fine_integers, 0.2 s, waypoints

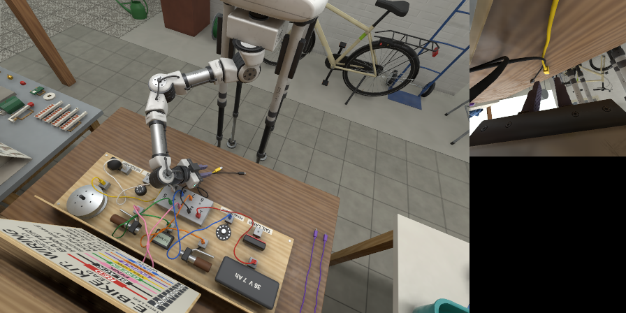R 641 20 859, -71 38 -59, -52 -85 9, 27. Base. Camera 1041 254 1658, -54 -16 -83, -41 91 9
64108,1984,85923,-25421,7859,13253,2690,0,0,0

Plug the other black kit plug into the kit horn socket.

62062,3435,84476,-25789,8750,13705,2638,7,1,0
